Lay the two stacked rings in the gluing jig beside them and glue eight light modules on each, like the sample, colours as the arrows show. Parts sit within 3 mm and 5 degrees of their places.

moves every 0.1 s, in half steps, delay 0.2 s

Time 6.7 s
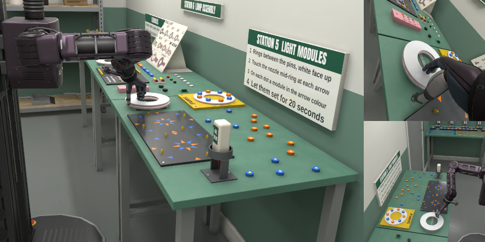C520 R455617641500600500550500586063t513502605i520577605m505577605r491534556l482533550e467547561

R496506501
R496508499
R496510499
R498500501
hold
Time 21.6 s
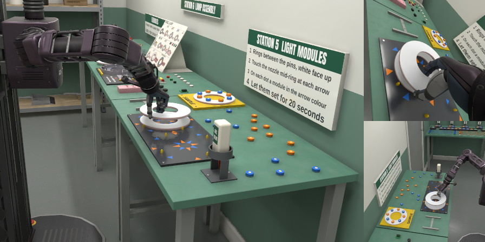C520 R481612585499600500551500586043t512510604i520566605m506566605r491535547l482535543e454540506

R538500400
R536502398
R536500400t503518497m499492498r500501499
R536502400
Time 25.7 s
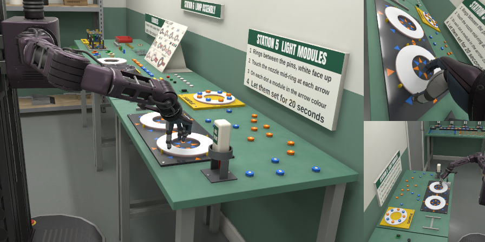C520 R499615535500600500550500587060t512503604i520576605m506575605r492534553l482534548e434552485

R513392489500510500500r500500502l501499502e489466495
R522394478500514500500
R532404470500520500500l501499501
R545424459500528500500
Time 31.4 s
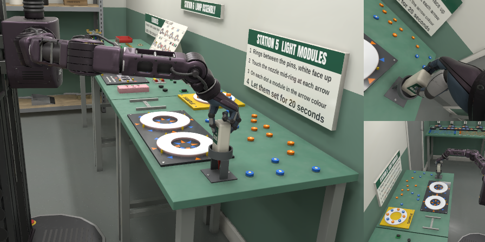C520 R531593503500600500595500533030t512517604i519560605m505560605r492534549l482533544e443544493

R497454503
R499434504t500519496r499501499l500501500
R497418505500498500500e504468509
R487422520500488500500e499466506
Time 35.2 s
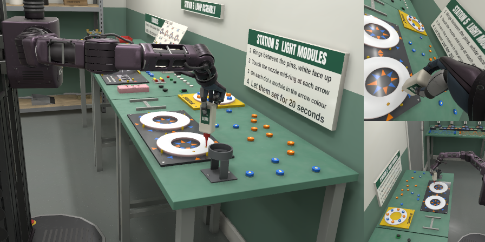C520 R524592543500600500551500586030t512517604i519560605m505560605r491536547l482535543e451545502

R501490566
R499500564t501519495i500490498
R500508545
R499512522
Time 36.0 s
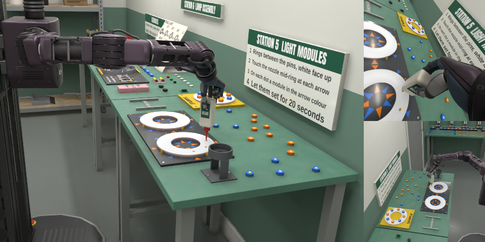C520 R524592557500600500551500586030t512517604i521560605m505560605r491536547l482535543e455543507

R456490549
R454498547
R467506533502500500500e497490497
R483512519
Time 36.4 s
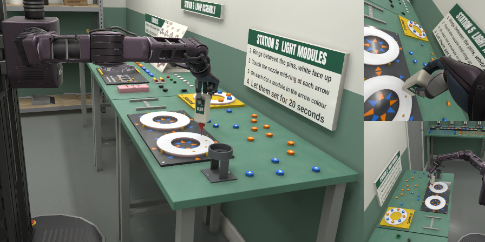C520 R519590563500600499551500586030t512517604i521560605m505560605r491536547l482535543e454541506

R492508506
R493496503
R475486500
R450484505
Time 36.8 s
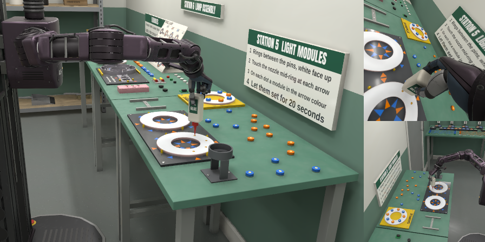C520 R515592567500600500551500586030t512517604i521560605m506560605r491536547l482535543e454540506

R433490505
R436498503
R454506504
R479512503
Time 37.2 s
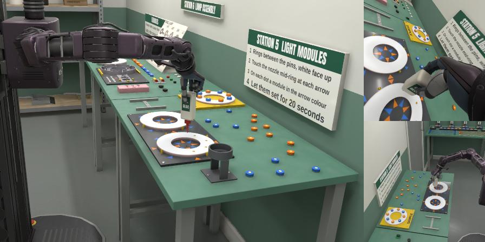C520 R507590568500600500551500586030t512517604i521559605m506560605r491536547l482535543e450538501

R493508504t503519495
R497498505
R491488522e504482509
R482484549e515476524
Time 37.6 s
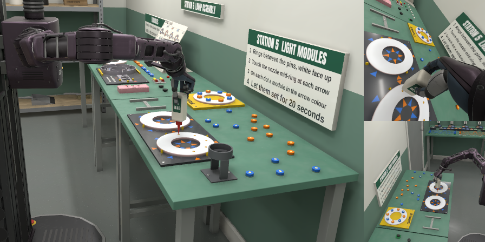C520 R501592568500600500551500586030t512517604i521560605m506560605r491536547l482535543e447539498

R475488570
R472494576
R473496570
R476498560
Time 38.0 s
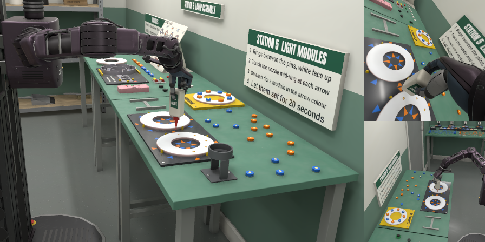C520 R499590576500600500551500586030t512517604i521560605m505560605r491536547l482535543e450535502

R482498543
R491498522
hold
hold
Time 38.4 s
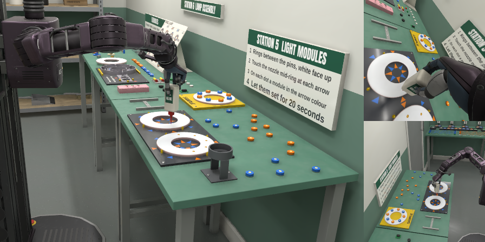C520 R494590588500600500551500586030t513517604i521560605m505560605r491536547l482535543e454532509

hold
hold
R497502503
R497506503
R497510503
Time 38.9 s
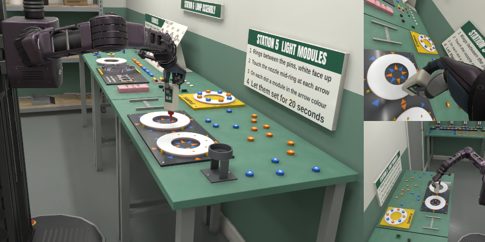C520 R494590589500600500551500586030t513517604i521560605m505560605r491536547l482535543e454532510

R498512501
R499502504
R506492508e504490511
R525486524
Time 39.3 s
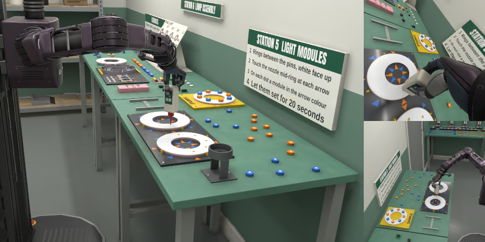C520 R494592589500600500551500586030t513517604i521560605m505560605r491536547l482535543e455533510

R542488541
R545496545
R538504540
R522508522
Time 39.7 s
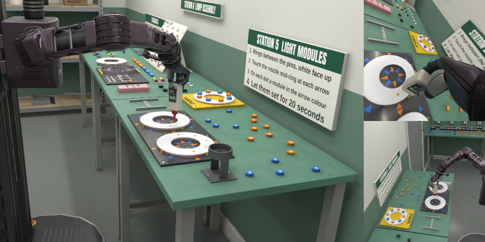C520 R499591593500600500551500586030t513517604i521560605m505560605r491536547l482535543e458532515

R506510510
R499500504
R497492512
R500486537
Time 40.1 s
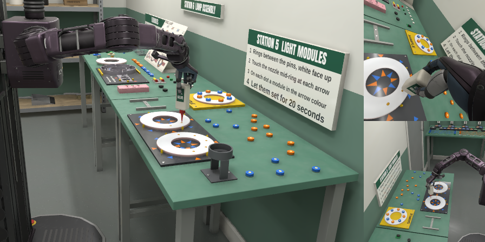C520 R504592598500600500551500586030t513517604i521560605m505560605r491536547l482535543e461534521

R500488560
R501494566e515492557
R499502557e512494552
R498510533i498489497
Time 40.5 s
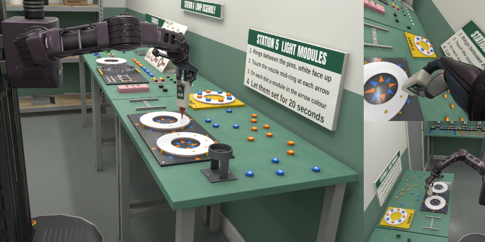C520 R505591605500600500551500586030t513517604i521560605m505560605r491536547l482535543e462534527

R497512512
R497502503
R491490510
R475484529
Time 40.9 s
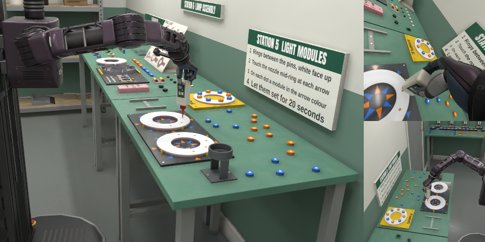C520 R505592612500600500551500586030t512517604i520559605m505560605r491536547l482535543e464534534

R456488545
R454494549
R461502542
R476510525
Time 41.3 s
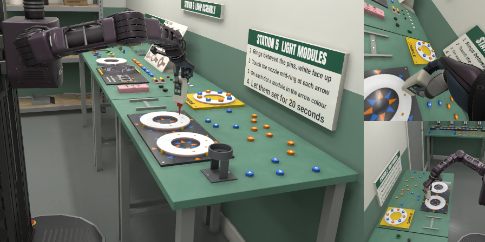C520 R501591617500600500551500586030t512517604i520559605m505560605r491536547l482535543e464531536

R489512510
R494502501
R487492501e496486501
R462486503
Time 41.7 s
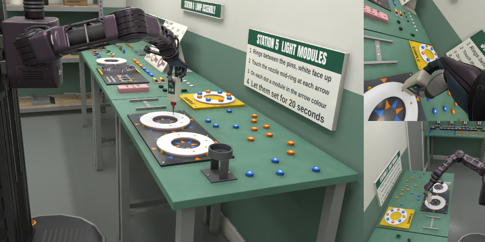C520 R496592622500600500551500586030t513517604i520559605m505560605r491536547l482535543e464530540

R439486504
R433494505
R444504503
R467510502
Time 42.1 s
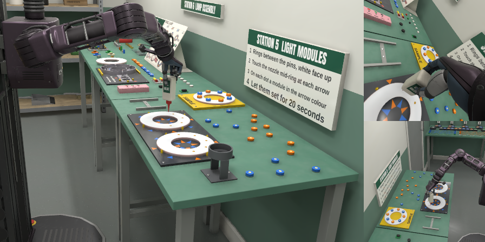C520 R489591623500600500551500586030t513517604i520559605m505560605r491536547l482535543e463526540

R485512501
R494502499
R491492496
R472484479e491480479
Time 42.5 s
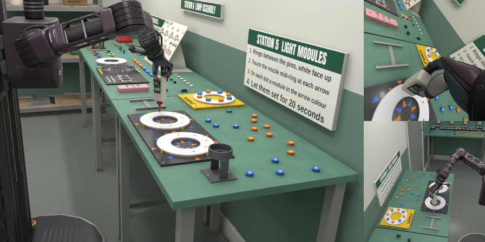C520 R482592623500600500551500586030t513517604i520559605m505560605r491536547l482535543e463525540

R453488462
R448494457
R457504465t501519495i499490497m500492497
R474510479
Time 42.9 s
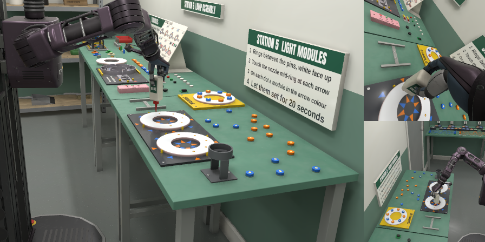C520 R477591619500600500551500586030t513517604i520559605m505560605r491536547l482535543e461523535

R489512493
R496504499
R498492491
R498486467
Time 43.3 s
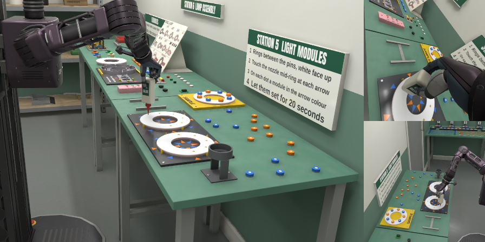C520 R472592614500600501551499586030t512517604i520559605m506560605r491536547l482535543e460524530

R495488443
R494496437e475496441
R496502448
R497510470
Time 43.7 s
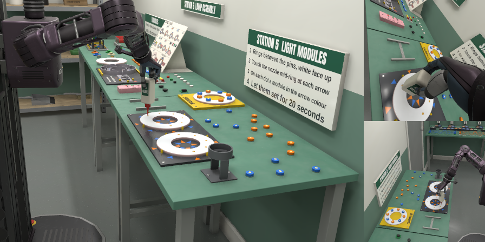C520 R471591607500600501551500586030t512517604i520559605m506560605r491536547l482535543e458523524

R498512491
R500504498
R505492495498500500500
R522486476
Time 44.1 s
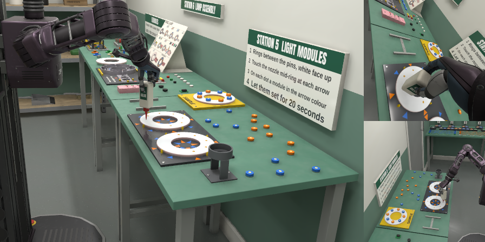C520 R471592600500600501551499586030t512517604i520559605m506560605r491536547l482535543e455524517

R537486457
R542492452
R536496461
R520498478
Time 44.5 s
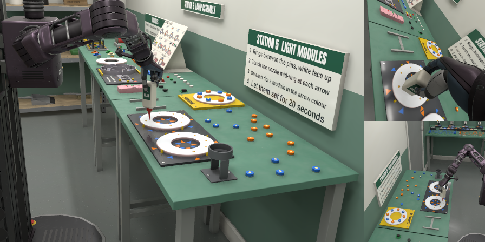C520 R475591595500600500551500586030t512517604i520559605m506560605r491536547l482535543e453523513

R506498493
hold
hold
hold
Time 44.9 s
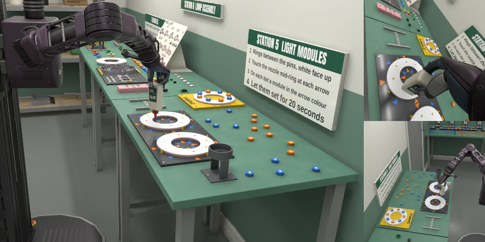C520 R480590590500600500551500586030t512517604i520559605m506560605r491536547l482535543e451525509

hold
R498500501
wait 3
R500502502
R500506500
R500510500
R498510500
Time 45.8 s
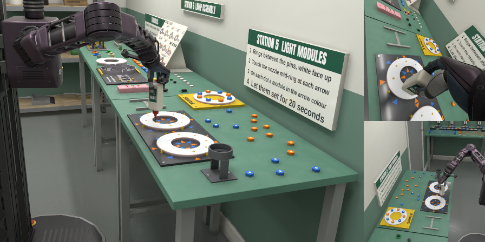C520 R480591590500600500551500586030t512517604i520559605m506560605r491536547l482535543e451525509

R498502500
R502492492t503519495m499491498
R512486466
R521486437e468526445
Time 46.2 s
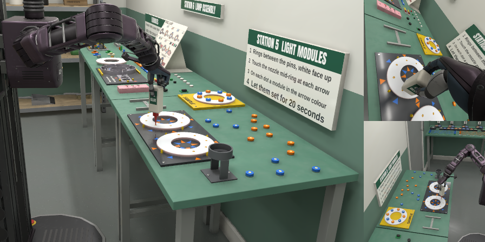C520 R480592589500600500551500586030t512517604i520559605m506560605r491536547l482535543e451526508

R525492420e460534435
R526496418e460530443
R527498422e462524452
R526498424e463526456
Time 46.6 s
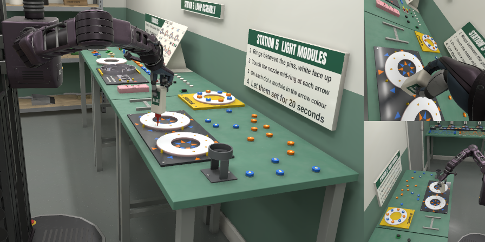C520 R484590578500600500551500586030t513517604i520559605m505560606r491536547l482535543e446530499

R524504434e471524466
R519508447e479520477
R511510472e489512487
R502510490e495506495
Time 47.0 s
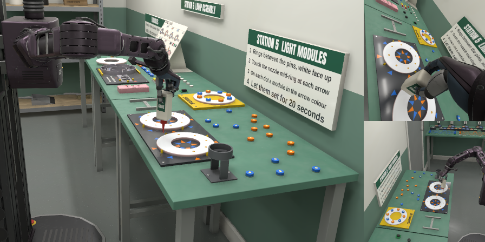C520 R490591563500600500551500586030t513517604i520559605m505560606r491536547l482535543e439535491

R499502498
R498490491
R497486469
R495488443t501519495i499490498
